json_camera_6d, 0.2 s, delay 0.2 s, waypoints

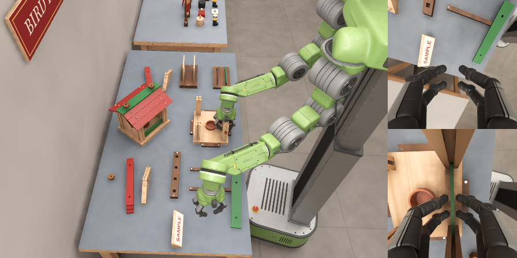R 150 -20 1568, -1 51 86, 100 3 -1, 13, tips 18 -15 146, 18 15 146, -18 14 146, -18 -14 146. L 54 284 1123, -1 63 78, 97 -18 17, 23, tips 19 19 146, 18 -19 146, -18 -19 146, -18 19 146. Base. Camera 1254, 1 -62 -78
{"right": {"position": [0.150, -0.020, 1.568], "rotation": [0.032, -0.859, 0.511, 0.999, 0.034, -0.006], "gripper": 0.013, "thumb": [0.018, -0.015, 0.146], "index": [0.018, 0.015, 0.146], "middle": [-0.018, 0.014, 0.146], "ring": [-0.018, -0.014, 0.146]}, "left": {"position": [0.054, 0.284, 1.123], "rotation": [-0.247, -0.758, 0.604, 0.969, -0.184, 0.165], "gripper": 0.023, "thumb": [0.019, 0.019, 0.146], "index": [0.018, -0.019, 0.146], "middle": [-0.018, -0.019, 0.146], "ring": [-0.018, 0.019, 0.146]}, "base": [0.000, 0.000, 0.000]}

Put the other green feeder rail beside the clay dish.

{"right": {"position": [0.150, -0.027, 1.560], "rotation": [0.032, -0.859, 0.511, 0.999, 0.034, -0.006], "gripper": 0.019, "thumb": [0.018, -0.018, 0.146], "index": [0.018, 0.018, 0.146], "middle": [-0.018, 0.018, 0.146], "ring": [-0.018, -0.018, 0.146]}, "left": {"position": [0.054, 0.283, 1.123], "rotation": [-0.247, -0.758, 0.604, 0.969, -0.184, 0.165], "gripper": 0.022, "thumb": [0.019, 0.019, 0.146], "index": [0.018, -0.019, 0.147], "middle": [-0.018, -0.019, 0.146], "ring": [-0.018, 0.019, 0.147]}, "base": [0.000, 0.000, 0.000]}
